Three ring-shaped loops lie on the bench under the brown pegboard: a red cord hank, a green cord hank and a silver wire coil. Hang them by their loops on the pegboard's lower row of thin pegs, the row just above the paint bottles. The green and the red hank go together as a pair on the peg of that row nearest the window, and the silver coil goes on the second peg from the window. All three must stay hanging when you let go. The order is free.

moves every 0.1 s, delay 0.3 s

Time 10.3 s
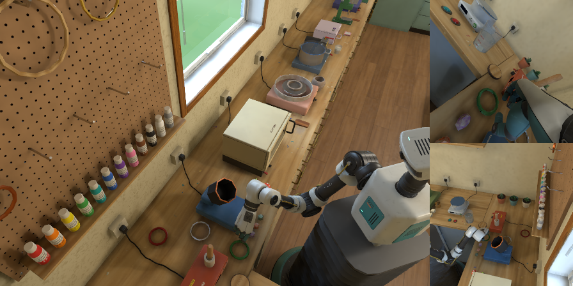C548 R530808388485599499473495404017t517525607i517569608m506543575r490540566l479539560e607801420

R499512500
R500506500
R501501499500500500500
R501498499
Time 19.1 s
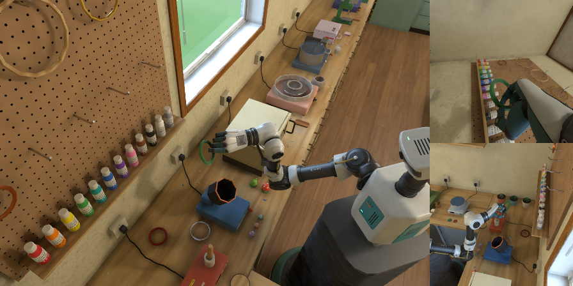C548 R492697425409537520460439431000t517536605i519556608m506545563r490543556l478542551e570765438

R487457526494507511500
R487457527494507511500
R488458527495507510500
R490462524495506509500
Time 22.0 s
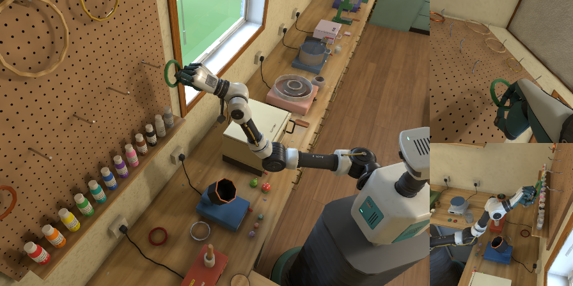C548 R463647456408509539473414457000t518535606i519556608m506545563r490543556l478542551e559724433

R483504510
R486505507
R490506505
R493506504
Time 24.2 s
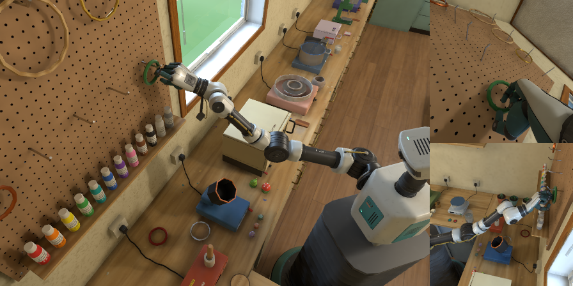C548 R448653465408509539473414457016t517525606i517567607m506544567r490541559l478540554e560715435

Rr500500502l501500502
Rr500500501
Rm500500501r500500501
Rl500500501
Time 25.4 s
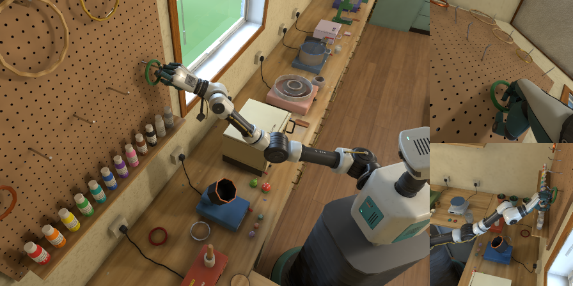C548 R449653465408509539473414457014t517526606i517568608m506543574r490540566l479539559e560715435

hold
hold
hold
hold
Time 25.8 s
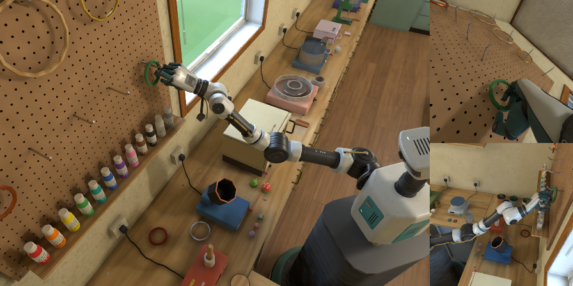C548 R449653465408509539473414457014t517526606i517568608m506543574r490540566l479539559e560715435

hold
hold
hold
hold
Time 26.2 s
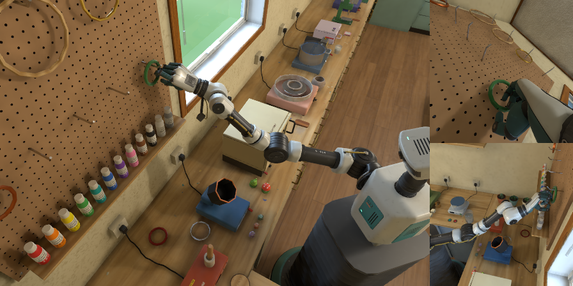C548 R449653465408509539473414457014t517526606i517568608m506543574r490540566l479539559e560715435

hold
hold
hold
hold
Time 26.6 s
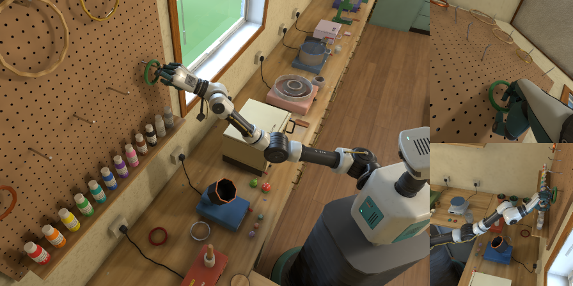C548 R449653465408509539473414457014t517526606i517568608m506543574r490540566l479539559e560715435

hold
hold
hold
hold
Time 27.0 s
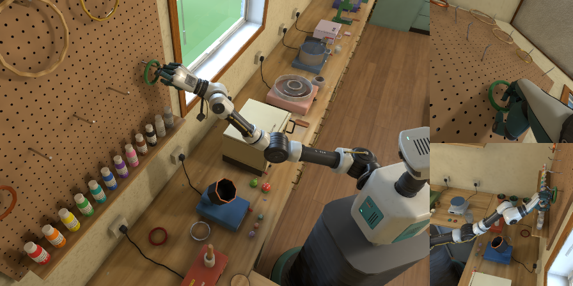C548 R449653465408509539473414457014t517526606i517568608m506543574r490540566l479539559e560715435

hold
R507498496t500498500i500502500
R512499494
R518502489500499499500
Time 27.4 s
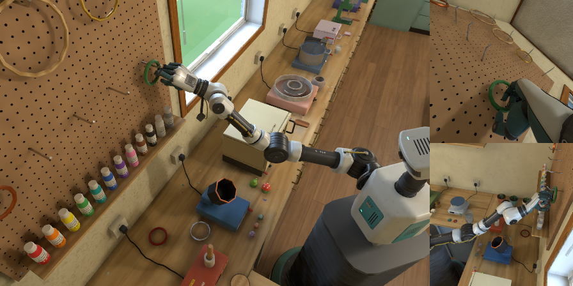C548 R449653465408509539473414457014t517526606i517568608m506543574r490540566l479539559e560715435

R522506483499499496500
R523514473496499492500
R522522465494498489500
R517529461493499487500
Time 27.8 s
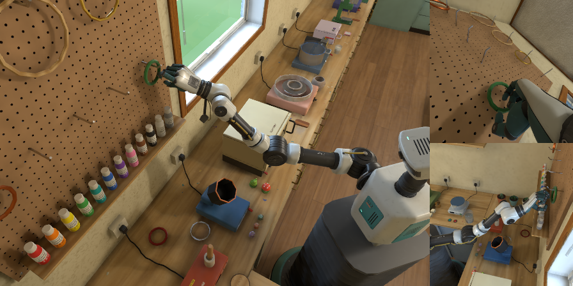C548 R454655462408510538472414457017t517525606i517569608m506543574r490540566l479539559e559725435

R512533462492499485500
R507535464491499485500
R504536466491500485500
R501539467491500485500
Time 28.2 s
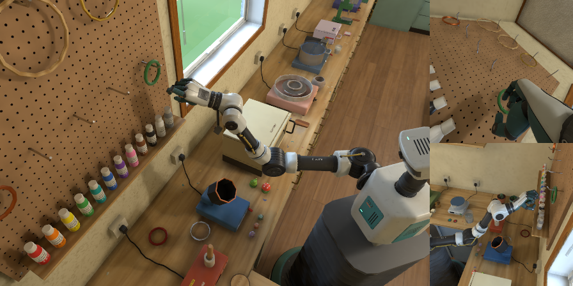C548 R461666447411529535459416464017t517525606i517570608m506543574r490540566l479539559e559736428

R500538468492500485500
R497540468492500485500
R496540469492501485500
R494541471492501485500
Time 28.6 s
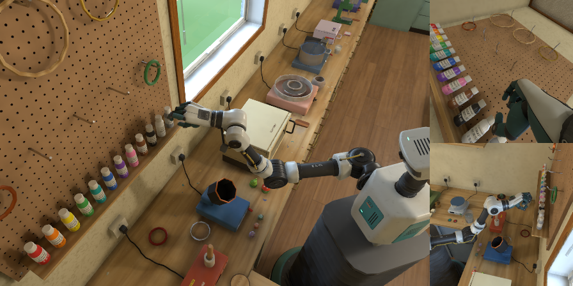C548 R462684432420552528441423475017t517525606i517570608m506543574r490540566l479539559e560742418

R493542472491500485500
R493542474491500485500
R492543474492501485500
R492543475492501486500
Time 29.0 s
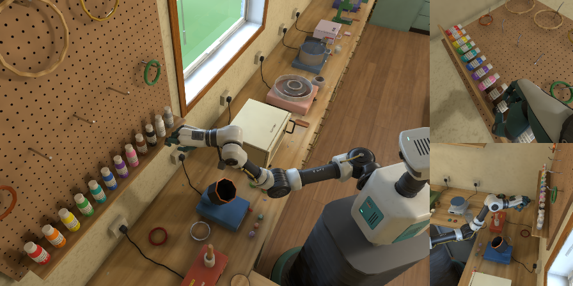C548 R460704419434572522425436484017t517525606i517570608m506543574r490540566l479539559e562744411

R491544476492501486500
R491546477492501486500
R492545478492501486500
R493546480491501486500
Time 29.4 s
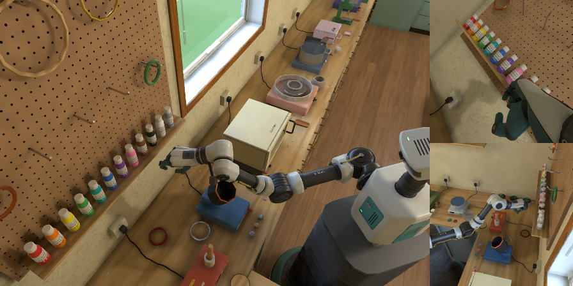C548 R457724408452587512412453493017t517525606i517570608m506543574r490540566l479539559e562743406

R494543482492501488500
R496541486493501490500
R497537489494501491500
R499531494496501493500
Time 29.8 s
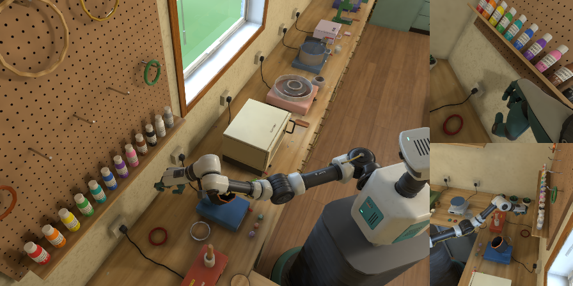C548 R453745399472596501404472499017t517525606i517570608m506543574r490540566l479539559e562739404

R500525496497501495500
R501520498498501497500
R502513499
R502506500499500500500
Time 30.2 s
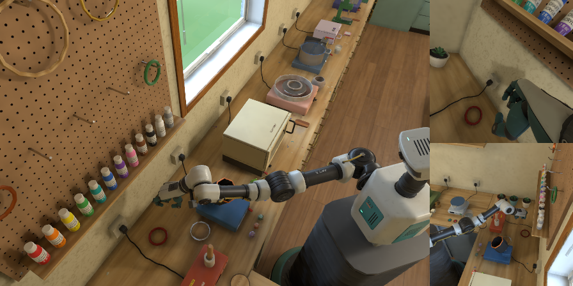C548 R452761395484598494401484502017t517525606i517570608m506543574r490540566l479539559e562734404

hold
R503497500500500500500
R503498499
hold
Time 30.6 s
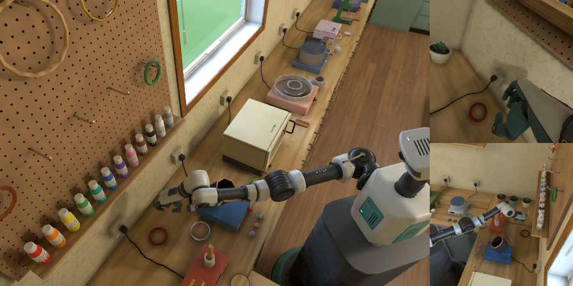C548 R451767395486599491401486503017t517525606i517570608m506543574r490540566l479539559e561734404

hold
hold
hold
R503497500
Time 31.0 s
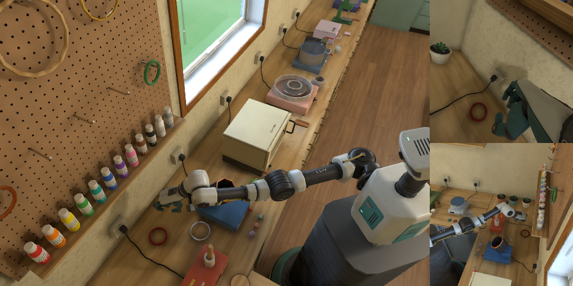C548 R451767395486599492401486503017t517525606i517570608m506543574r490540566l479539559e561734404

hold
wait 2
R503500500
R502505500e499505501
R502512499e498514500
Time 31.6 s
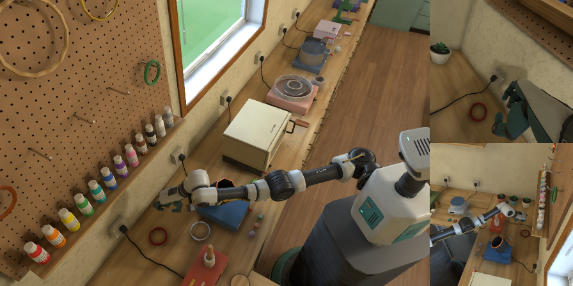C548 R451767395486599492401486503017t517525606i517570608m506543574r490540566l479539559e561734404

R502520499e498523500
R502521499e498526500
R502518500e497524500
R502514500500500500500e497522500
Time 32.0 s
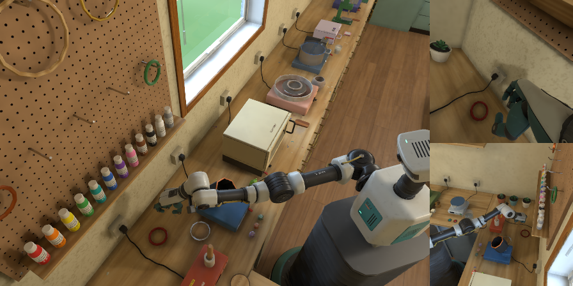C548 R451773395486599492401486503017t517525606i517570608m506543574r490540566l479539559e561741404

R503515499e497523500
R503516499e497523500
R502513499e497521500
R502513499e496521500
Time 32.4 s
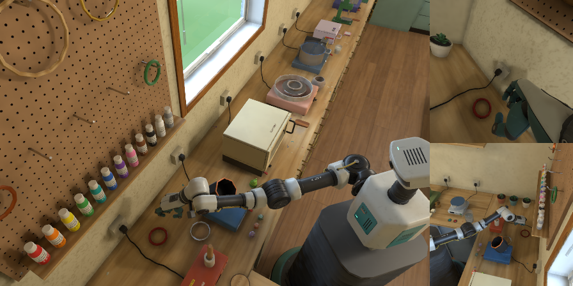C548 R451781395487599492401487503017t517525606i517570608m506543574r490540566l479539559e561752404

R502515500e496523500
R502516500e496523500
R502515500e496523500
R502515499e496523499
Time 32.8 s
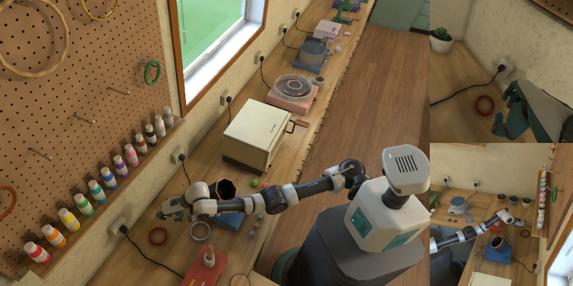C548 R451789395487599492401487503017t517525606i517570608m506543574r490540566l479539559e560763404

R502514499e496522499
R502515499e496523499
R502514499e496523499
R502514500e496523500
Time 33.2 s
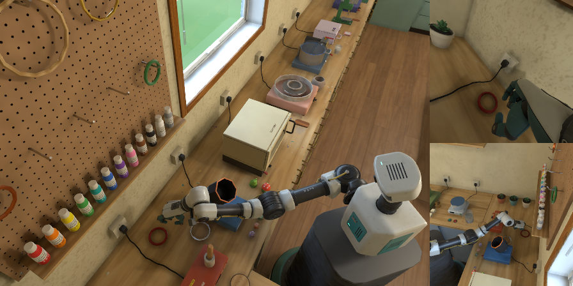C548 R451797395487599492401487503017t517525606i517570608m506543574r490540566l479539559e559774404

R502513500e495523500
R502511500e495523499
R502507499e494522499
R502500499e495512499
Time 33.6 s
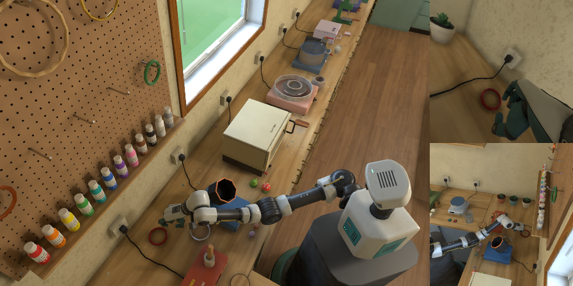C548 R452804395487599492401487503017t517525606i517570608m506543574r490540566l479539559e558786404

hold
R502494500
hold
hold
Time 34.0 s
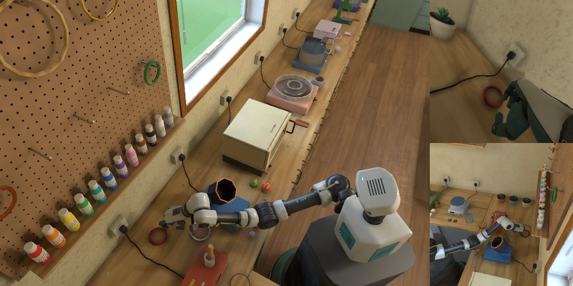C548 R451805395486599492401487503017t517525606i517570608m506543574r490540566l479539559e556792403

R497505498
R494509497501500500500
R491514497
R489517497
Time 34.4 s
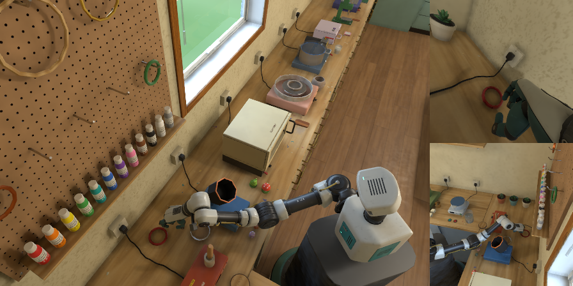C548 R451806395486599492401487503017t517525606i517570608m506543574r490540566l479539559e556791403

R489518498
R490516499
R492514499
R495511499
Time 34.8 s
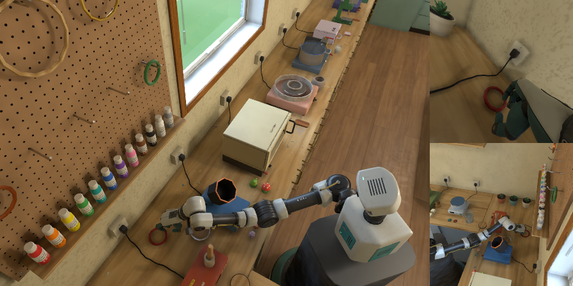C548 R446813394487599493401487503017t517525606i517570608m506543574r490540566l479539559e555786403

R498508499
R500506500499500501500
hold
hold
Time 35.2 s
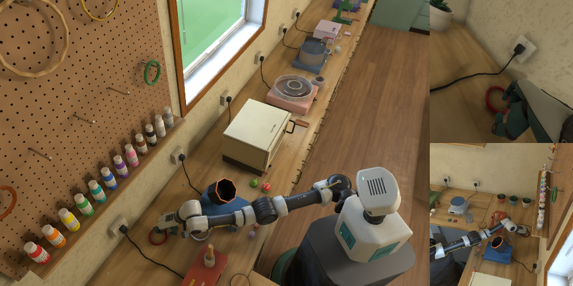C548 R442819394487599492401487503017t517525606i517570608m506543574r490540566l479539559e553779403

hold
hold
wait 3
R504499499
hold
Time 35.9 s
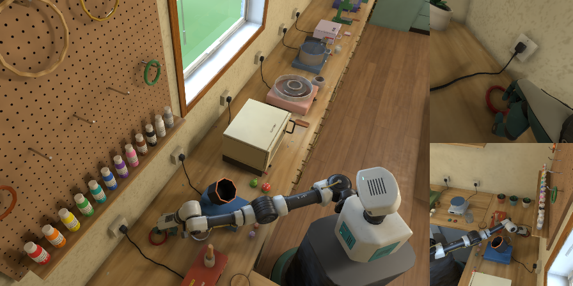C548 R442820394486599491401486503017t517525606i517570608m506543574r490540566l479539559e553779403

hold
R503498500
hold
R504501500
